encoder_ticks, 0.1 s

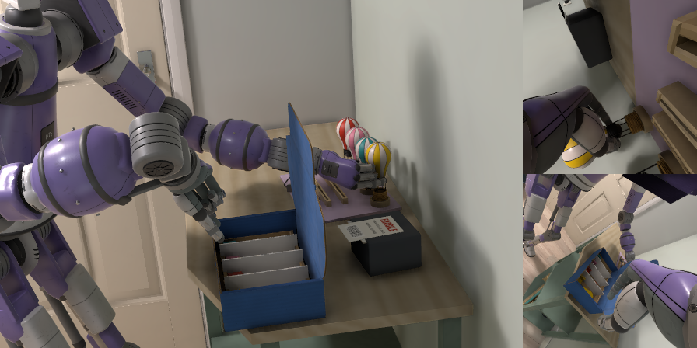R joints 71 54 -34 76 -74 95 74, 508 -301 271, 38 17 -91, -41 91 0, 18, tips 15 24 125, 15 70 126, 6 43 74, -10 40 66. L joints 38 26 -19 64 -34 -5 -15, 657 349 75, 75 60 -27, -63 78 0, 10, tips 15 -29 124, 15 -65 125, 6 -44 64, -10 -42 57. Torso joints 498. Base. Camera 928 -1326 815, -29 88 -39, 96 28 -9
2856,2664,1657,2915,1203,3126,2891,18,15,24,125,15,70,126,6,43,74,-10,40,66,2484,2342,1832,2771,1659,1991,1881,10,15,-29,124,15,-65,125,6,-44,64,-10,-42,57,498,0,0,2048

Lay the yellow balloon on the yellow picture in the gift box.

2855,2665,1658,2917,1204,3126,2892,17,15,24,125,15,70,126,6,43,74,-10,40,66,2470,2411,1763,2878,1736,1890,1905,0,17,-43,120,17,-52,121,6,-44,63,-10,-42,57,498,0,0,2048
